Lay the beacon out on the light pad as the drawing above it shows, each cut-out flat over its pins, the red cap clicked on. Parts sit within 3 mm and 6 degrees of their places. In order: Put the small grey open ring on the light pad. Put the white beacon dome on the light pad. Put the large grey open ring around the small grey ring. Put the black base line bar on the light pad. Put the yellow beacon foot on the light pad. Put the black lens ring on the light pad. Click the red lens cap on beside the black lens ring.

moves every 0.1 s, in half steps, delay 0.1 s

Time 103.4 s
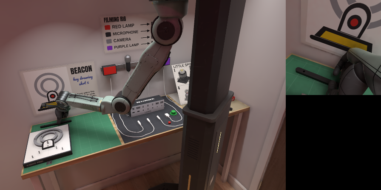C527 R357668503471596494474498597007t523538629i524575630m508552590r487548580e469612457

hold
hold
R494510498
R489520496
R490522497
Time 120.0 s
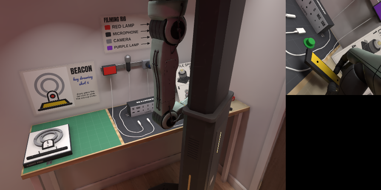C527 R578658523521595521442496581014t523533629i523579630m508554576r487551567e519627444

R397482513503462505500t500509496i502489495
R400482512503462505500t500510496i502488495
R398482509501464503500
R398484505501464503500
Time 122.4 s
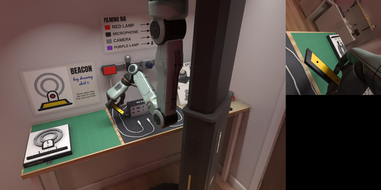C527 R443645499473594521429496430014t523533629i523578631m508554576r487551567e518627448

R410502446500464500500
R411504444502464501500
R412504440502464501500
R415502437500464500500
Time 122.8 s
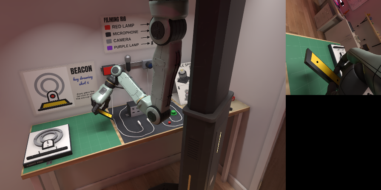C527 R426645488470594516448498415014t523533629i523578631m508554576r487551567e511626454

R415504437499466497500
R416506435499466497500
R417506431501466498500
R420506430501466496500
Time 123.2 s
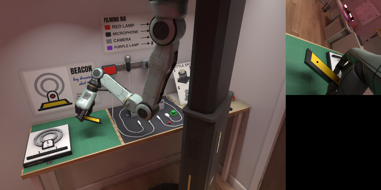C527 R407647474469595509472500404014t523533629i523578631m508554576r487551567e497623459

R421506431499468496500
R422508429497468497500
R423510427497468497500
R423512427499468496500
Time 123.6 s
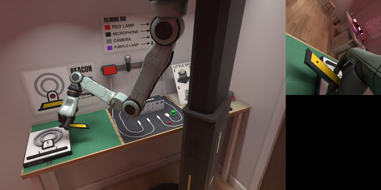C527 R390648458472596501497501400014t523533629i523578631m508554576r487551567e479617460

R430514431499470496500
R437514436497472495500
R445516442497476497500
R455518452496482499500
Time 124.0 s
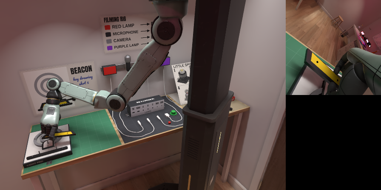C527 R373652440477597494522499403014t523533629i523578631m508554576r487551567e457604456

R460522460499484497500
R464524468499486497500
R473530474498488499500
R485528487
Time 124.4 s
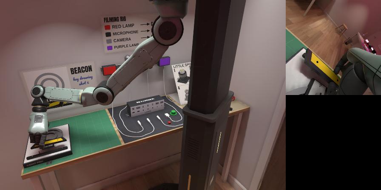C527 R365658431481598490534497406014t523533629i523578631m508554576r487551567e445593454

R495512496499498502500
hold
R500498500t500508497i502489495
Rt500505498i501492496
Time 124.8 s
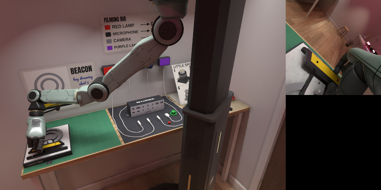C527 R364661430480597489536497407014t523533629i523578631m508554576r487551567e444592454

Rt500503499i501494497
R501502498503500499500
R501506498
R500506500502502501500
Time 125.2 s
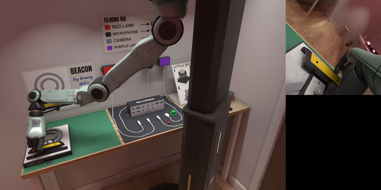C527 R364661430481598490536497407015t523532629i523578630m508554576r487551567e443592453

R500506500
R500508500
R500510500
R500508500
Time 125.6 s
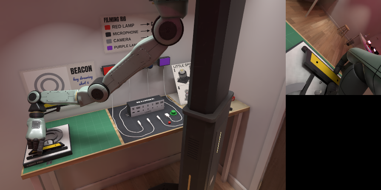C527 R364663430480598491535498406015t523532629i523578630m508554576r487551567e443592453

R500506500
hold
Rt500505498i501493497
Rt500504498i501494497
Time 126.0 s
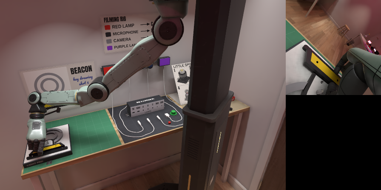C527 R364664430480598491535498406015t523532629i523578630m508554576r487551567e443592453

Rt500505498i501493497
Rt500503499i501496498
Rt500501500i500499500
Rt500499500i500501500
hold
Rt500498500i500501500
Rt500498500i500501500
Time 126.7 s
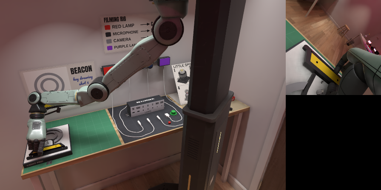C527 R364664430480598491535498406016t523532629i523580630m508554576r487551567e443592453

Rt500496500i499503500
Rt500496500i499504500
Ri499504501
hold
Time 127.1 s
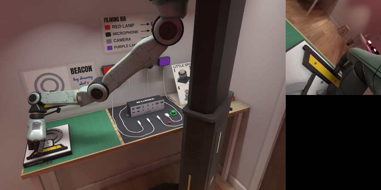C527 R364664430480598491535498406021t523528629i523582630m508554576r487551567e443592453

R500498500t500499501
R500490500t500501501
R503478503500502500500t500502500
R509464511500506500500m500499506r500498505
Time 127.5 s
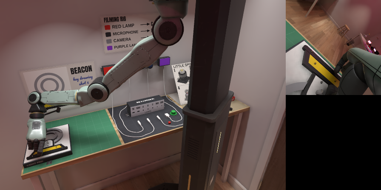C527 R364662430480598491535498406023t523527630i522584631m508554576r487551567e444593453

R518462523501512503500i500499499m500499507r500498506
R529466533501516503500i500499500m500500507r500499506
R540474540501518503500m500500507r500499507
R542478545501520503500t500499500i500502500m500499506r500499506
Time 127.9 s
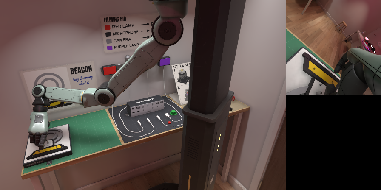C527 R368654436478597494525499403021t523529629i523584630m508553584r487549574e455603455

R551480552501522503500i500502500m500499505r500499505
R558480561501526503500
R567480568501530504500
R571482573501532504500
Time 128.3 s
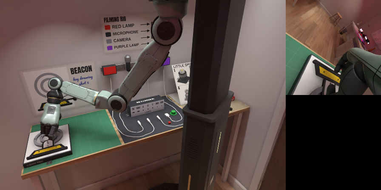C527 R378650446475597498510501400022t523528629i523585631m508552589r487548579e466611458

R577484575501534504500
R577484575499534504500
R577486575499536504500
R579488574499536504500
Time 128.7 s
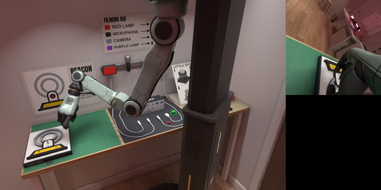C527 R396645465470595506481500402022t523528629i523585631m508552590r487548580e489621460

R582490572499536504500
R580490572497536503500
R579490567497538503500
R580490566497538503500
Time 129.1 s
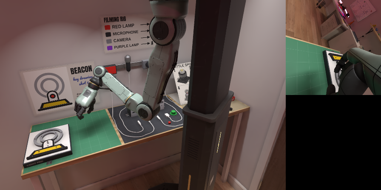C527 R412643479469594511458497409022t523528629i523585631m508552590r487548580e501624458

R578492563496536505500
R577492561497536503500
R577492556497538503500
R575494554495538503500
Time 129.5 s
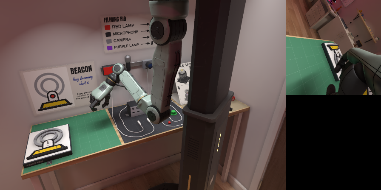C527 R429641494469594516435491425022t523528629i523585631m508552590r487548580e513627453

R576494552496538501500
R575494549496538501500
R573494547496538501500
R574494545496538501500
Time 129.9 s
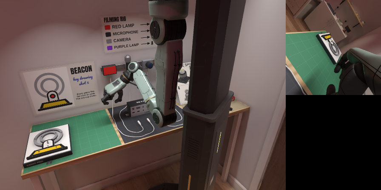C527 R446639505472594520416486447022t523528629i523585631m508552590r487548580e520627446

R573496540496538501500
R572496538496538501500
R571498535496536501500
R571498535496536501500
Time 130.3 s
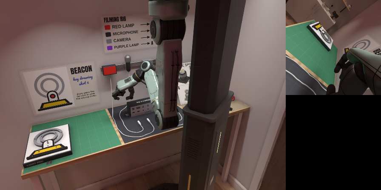C527 R464637515477594524404482477022t523528629i523585631m508552590r487548580e521627438

R571498533496538501500
R570496531496538501500
R569498528496538499500
R569500526498538499500
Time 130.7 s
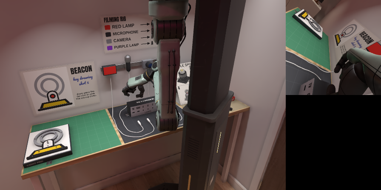C527 R478637522481595526402480501022t523528629i523585631m508552590r487548580e520627435

R569500526497538501500
R568498524497538501500
R567500521498538499500
R565502519498538499500
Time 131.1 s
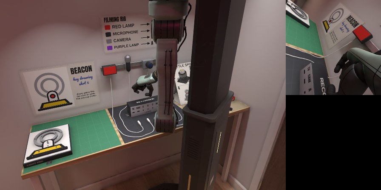C527 R495636528488595528408478533022t523528629i523585631m508552590r487548580e517626431

R548500515498528499500
R521500507
hold
hold
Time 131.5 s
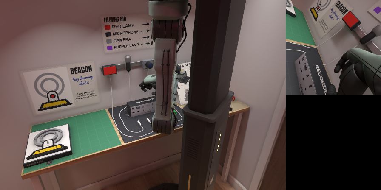C527 R503636530491596528414478547022t523528629i523585631m508552590r487548580e516626430

R527500507500516500500
R556500514499532502500
R565502514501538503500
R565504513501538503500
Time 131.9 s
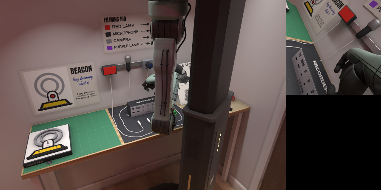C527 R509636532494596529421478557022t523528629i523585631m508552590r487548580e515626429

R566504511499538502500
R564502510499538502500
R565504508501538503500
R565504508503538503500
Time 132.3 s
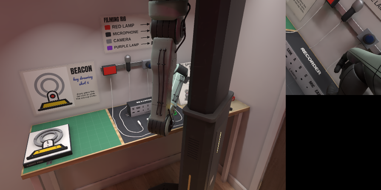C527 R524637534500596530440476577022t523528629i523585631m508552590r487548580e512625427

R563506506503538503500
R564506504503538503500
R564506504503538503500
R562506503504538501500
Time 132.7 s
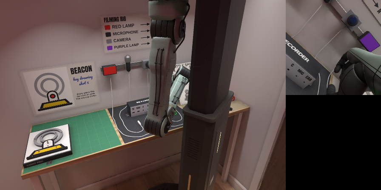C527 R538638536505595531465473590022t523528629i523585631m508552590r487548580e508625426

R563508501503538503500
R563508501505538504500
R563508499505538504500
R562508497505538504500
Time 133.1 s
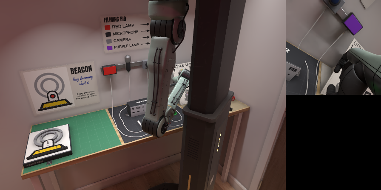C527 R552639536511594531493470595022t523528629i523585631m508552590r487548580e506624425

R562508497507538504500
R560510496506536506500
R561510494506536506500
R561510494508538507500
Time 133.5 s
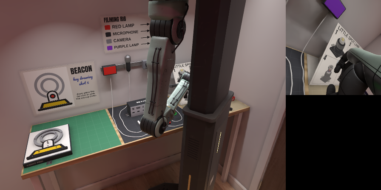C527 R566641536514594531521466592022t523528629i523585631m508552590r487548580e505624425

R561512494508538507500
R561512492506536506500
R560512490508536509500
R560514490508536509500
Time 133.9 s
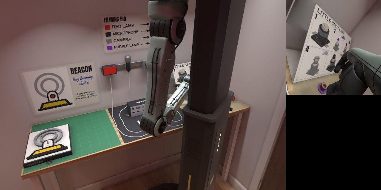C527 R581644534517593532550463578022t523528629i523585631m508552590r487548580e505625428

R560514490508536509500
R560514490507536511500
R561514488507536511500
R559516487507536511500
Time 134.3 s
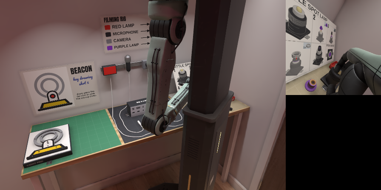C527 R594647532518593533572465560022t523528629i523585631m508552590r487548580e508626432

R559516487509536511500
R559516487509536511500
R559518485506534513500
R559518487506534513500
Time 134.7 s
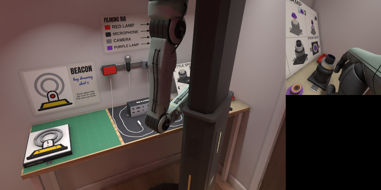C527 R606650530518592534586468539022t523528629i523585631m508552590r487548580e511626436

R559520487508534513500
R559522487508534515500
R561522488506534514500
R560522490506534514500
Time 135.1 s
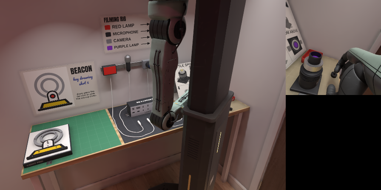C527 R619654527516592536596477514022t523528629i523585631m508552590r487548580e518627442

R561526492506534514500
R562530497506534514500
R561536505506532514500
R558538510504528514500
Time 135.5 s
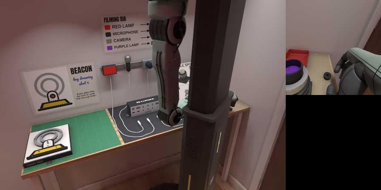C527 R634661526514592537598491485022t523528629i523585631m508552590r487548580e531626453

R544536518503520509500
R527528521501510504500
R512516514499504502500
hold
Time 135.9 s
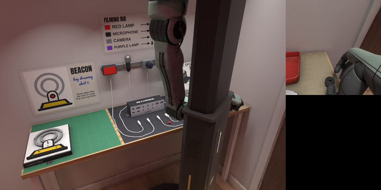C527 R643669530513592537596498472022t523528629i523585631m508552590r487548580e538624459

hold
hold
R499510502
R499520504
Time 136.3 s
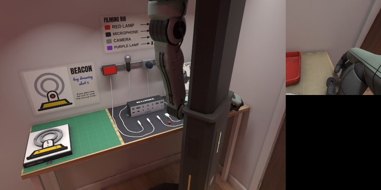C527 R643669530513592537596498472022t523528629i523585631m508552590r487548580e538624459

R501522503
R500518500
R500510500
hold
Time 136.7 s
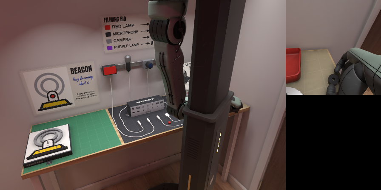C527 R643673530513592537596498472022t523528629i523585631m508552590r487548580e538624459

R500502500
Rt500502500i500498500
Rt500505500i501495500
hold
Ri500495500
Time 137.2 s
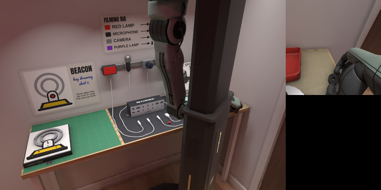C527 R643674530513592537596498472016t523531629i523581631m508552590r487548580e538624459

Ri500495500
Rt499501500i500495500
Rt499498500i500499500
Rt500501499i501498498m500500498r500500498
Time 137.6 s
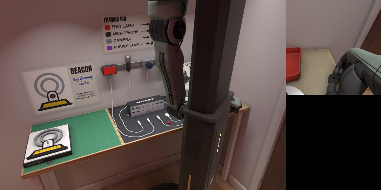C527 R643674530513592537596498472014t523532629i523578631m508552590r487548580e538624459

Rt500503499i501497498m500499496r500500496
R500496500t500502499i500498498
R500490500i500498500m500500496r500500496
R500484500t500501500m500500496r500500497
